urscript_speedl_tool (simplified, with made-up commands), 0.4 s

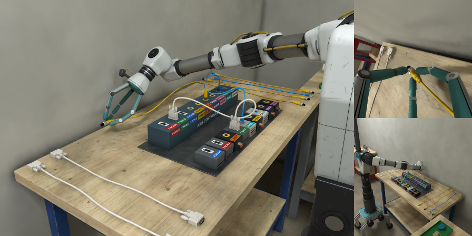R -242 475 1035, -60 63 -50, 48 78 41, 17, tips 0 -19 199, 12 6 201, -11 6 202. Base. Camera 532, 0 41 91, 100 0 0

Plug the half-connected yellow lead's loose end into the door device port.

speedl(in_tool([-0.007, -0.019, -0.033, -0.06, -0.06, -0.05]), a=5)
rq_move(252)
set_thumb([0.000, 0.000, 0.000])
set_index([0.000, 0.000, 0.000])
set_middle([0.000, 0.000, 0.000])
set_base([0.000, 0.000, 0.000])
